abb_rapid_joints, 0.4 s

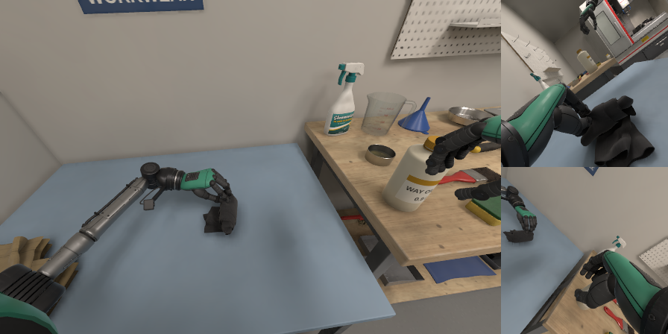R joints 68 96 -40 137 98 -51 12, 411 -213 1112, 21 15 -97, 79 55 26, 30, tips 15 24 124, 21 69 125, 4 69 125, -13 70 122, -28 72 109. L joints 24 43 -15 82 120 -72 -84, 495 204 868, 14 -61 -78, -19 76 -63, 2, tips 14 -35 125, 19 -52 126, 4 -53 126, -13 -47 122, -28 -49 109. Torso joints 252. Base. Head 14 33. Camera 138 22 1315, 75 20 -63, 24 -97 -3
T_ROB_R: MoveAbsJ [67.6,95.6,-40.0,136.5,98.1,-50.8,11.6], vmax, fine, tool0;
T_ROB_R: g_MoveTo 30.1;
T_ROB_R: Set_thumb [15.1,24.1,124.1];
T_ROB_R: Set_index [20.8,69.1,125.1];
T_ROB_R: Set_middle [4.1,69.2,125.0];
T_ROB_R: Set_ring [-12.6,69.7,122.0];
T_ROB_R: Set_little [-27.6,72.4,109.4];
T_ROB_L: MoveAbsJ [23.5,43.1,-14.7,82.3,119.6,-72.2,-83.5], vmax, fine, tool0;
T_ROB_L: g_MoveTo 2.1;
T_ROB_L: Set_thumb [13.9,-35.4,124.9];
T_ROB_L: Set_index [19.4,-52.4,126.2];
T_ROB_L: Set_middle [4.2,-52.7,126.0];
T_ROB_L: Set_ring [-12.5,-47.3,121.6];
T_ROB_L: Set_little [-27.6,-48.8,108.7];
Set_torso [251.7];
Set_base [0.0,0.0,0.0];
Set_head [14.0,32.9];

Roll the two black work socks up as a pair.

T_ROB_R: Set_thumb [15.3,23.9,124.1];
T_ROB_R: Set_index [20.8,69.2,125.1];
T_ROB_R: Set_middle [4.2,69.6,124.8];
T_ROB_R: Set_little [-27.4,73.0,109.4];
T_ROB_L: MoveAbsJ [19.2,42.1,-10.0,80.0,124.3,-74.0,-88.7], vmax, fine, tool0;
T_ROB_L: g_MoveTo 0.0;
T_ROB_L: Set_thumb [17.4,-59.8,115.5];
T_ROB_L: Set_index [19.4,-37.4,120.3];
T_ROB_L: Set_middle [4.6,-45.5,122.2];
T_ROB_L: Set_ring [-12.5,-47.5,121.8];
T_ROB_L: Set_little [-27.7,-49.3,109.2];
